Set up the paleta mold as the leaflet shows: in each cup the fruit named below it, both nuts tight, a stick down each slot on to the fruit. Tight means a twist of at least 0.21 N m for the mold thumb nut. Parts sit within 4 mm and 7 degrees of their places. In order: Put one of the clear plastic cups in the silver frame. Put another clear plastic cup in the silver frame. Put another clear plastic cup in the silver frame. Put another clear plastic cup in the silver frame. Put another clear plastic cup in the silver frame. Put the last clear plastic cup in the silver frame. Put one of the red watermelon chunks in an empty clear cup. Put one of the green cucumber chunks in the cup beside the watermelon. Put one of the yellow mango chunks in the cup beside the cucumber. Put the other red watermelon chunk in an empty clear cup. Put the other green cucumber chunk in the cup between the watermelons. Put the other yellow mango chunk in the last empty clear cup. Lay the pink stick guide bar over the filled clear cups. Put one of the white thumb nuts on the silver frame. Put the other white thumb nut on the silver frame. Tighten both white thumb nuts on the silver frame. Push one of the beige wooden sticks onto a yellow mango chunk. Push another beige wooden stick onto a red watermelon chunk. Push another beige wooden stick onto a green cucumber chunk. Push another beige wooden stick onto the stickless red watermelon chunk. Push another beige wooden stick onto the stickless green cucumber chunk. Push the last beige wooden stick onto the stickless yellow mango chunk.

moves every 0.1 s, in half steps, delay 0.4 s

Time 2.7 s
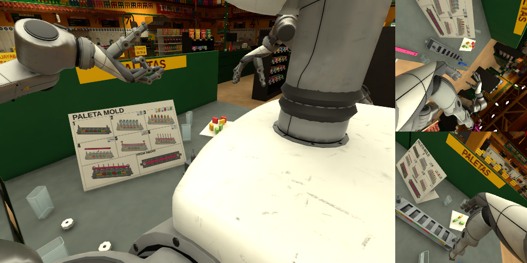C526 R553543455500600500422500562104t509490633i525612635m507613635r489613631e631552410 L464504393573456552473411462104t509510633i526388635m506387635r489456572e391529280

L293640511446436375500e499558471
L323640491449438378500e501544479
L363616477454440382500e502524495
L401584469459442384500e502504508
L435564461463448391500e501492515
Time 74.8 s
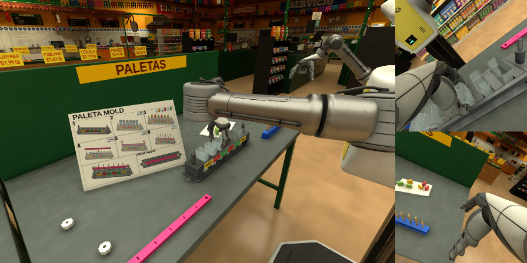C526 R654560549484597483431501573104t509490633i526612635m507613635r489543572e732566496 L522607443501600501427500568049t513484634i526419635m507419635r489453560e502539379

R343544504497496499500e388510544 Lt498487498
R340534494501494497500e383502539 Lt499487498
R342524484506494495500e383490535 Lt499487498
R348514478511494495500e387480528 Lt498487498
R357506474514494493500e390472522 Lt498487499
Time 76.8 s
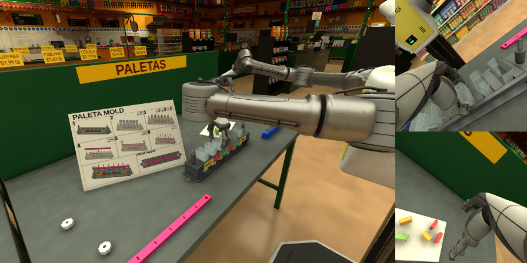C526 R542578548500600500423500564104t509490633i526612635m507613635r489543572e647551519 L522607443501600501427500568049t513484634i526419635m507420635r489453560e502539379

Lt499487499
R502494495 Lt499487499
Lt499487499
Lt499487498
Lt499487498
Lt499487498
R501500497t501504501i500498501m500498500 Lt499490499i500503500m500505499
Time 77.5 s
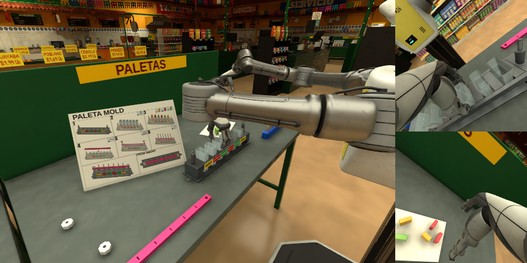C526 R542578547500600500423500564104t509490633i526612635m507613635r489543572e647551519 L522607443501600501427500568049t513485634i525419635m507420635r489453560e502539379

R501510497t501507501i500494501m500495500 L501500497t500497500i500501500m500502500
R501524497t502510500i500491500m500492500 Lt500501500i500499500m500499500
R501544497t502510500i500492499m500490500
R501560497498500501500t502510500i500495498m500489500 Lt500501500i500499500m500499500
R500566496t502510500i500495499m500489500 Li500499500m500499500
R503568496t502511500i500493500m500489500 L501498497t500503500i500497500m500497500
R501568497t501504500i500490500m500490500 Lt499505500i500492500m500491500r500501503
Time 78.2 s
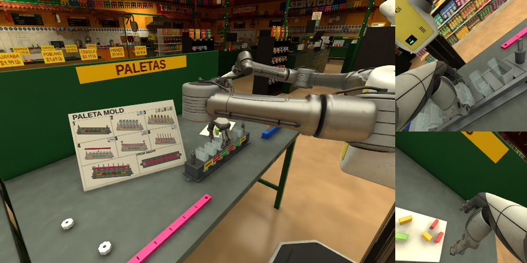C526 R542582547500600500423500564090t510499634i526603637m506606635r489543572e648553519 L522608443501600501427500568051t513486634i526418635m507419635r489453560e502539379

R501566497t501504500i500494500m500495500 L501494497i500492500r500503507
R501562497i500494500m500497500e498530492 L501482497t500502500r500503507
R500556496t500503500i500498500e498526492 L501466497t500499500r500502507
R501542497t500511499i500494500m500494499r500500498 L496454493500494500500
R503526496t499500500i500499500m500499500r500500499 L491448487500488500500r500500503
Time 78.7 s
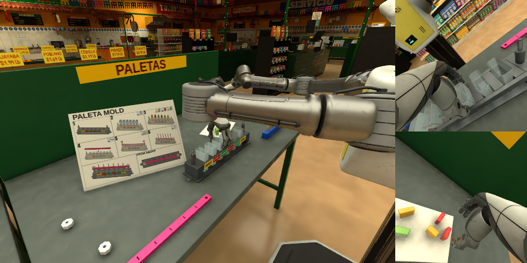C526 R542601547500600499423500564063t512512634i526592635m506590635r489543572e649563517 L522608443501600501427500568061t512490634i526413635m507412635r489454562e502539379

R503512496t500498500i500499500r500500501 L482444473499478498500
Rr500500501 L470442463499468498500e485466452
L465444457500460500500
L464446455500458500500
L464446455499458498500
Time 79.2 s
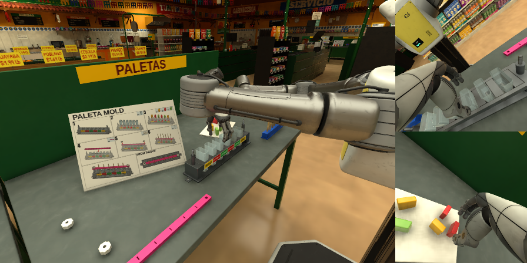C526 R542613547500600499423500564053t513518634i526587635m506586635r489543570e650569516 L521597441501600501422500563064t512490634i526409635m507409635r489456571e501534376

L462446456497458499500
L462446456498458501500e496468435
L463446454500456500500e499468431
L463446454500456500500e501474432
L462446456500458500500e504478437
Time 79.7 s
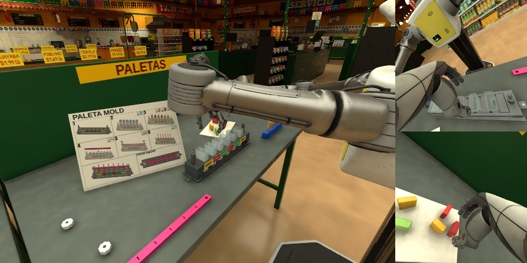C526 R542613547500600499423500564057t513514634i526587635m506587635r489543571e650570516 L511582430501600501404501529064t512490634i526409635m507409635r489456571e497525358

L463446458500458500500e508474440
L464448455500458500500e510474441
L464448455500458500500
L464446455500458500500
L468450458500460500500
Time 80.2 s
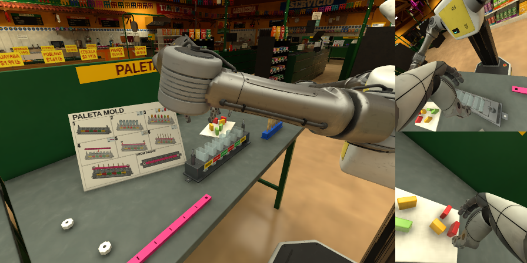C526 R542613547500600499423500564057t513514634i526587635m506587635r489543571e650569516 L500567418500600501401500488064t512490634i526409635m507409635r489456571e497516337

L473458464498466501500
L481468476498476501500
L488478486500484500500
L494490492
hold
